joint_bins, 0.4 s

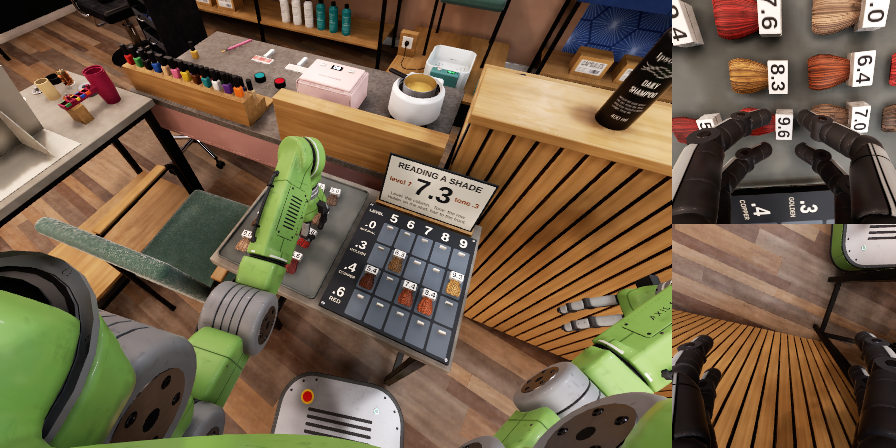R joints 48 -17 81 49 118 150 -20, 357 -504 75, 0 0 -100, 0 100 0, 126, tips 18 -74 147, 18 74 147, -18 74 147, -18 -74 147. L joints -6 -14 74 49 126 140 -69, 503 155 38, 0 0 -100, 94 -35 0, 22, tips 19 19 147, 18 -19 147, -18 -19 147, -18 19 147. Torso joints 654. Base. Head 10 56. Camera 102 12 688, 54 10 -83, 18 -98 0

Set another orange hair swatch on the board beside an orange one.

128 128 128 128 128 128 128 255 128 128 128 128 128 128 128 128 128 128 128 128 128 129 120 131 134 120 133 46 128 128 128 128 128 128 128 128 128 128 128 128 128 128 128 128 128 128
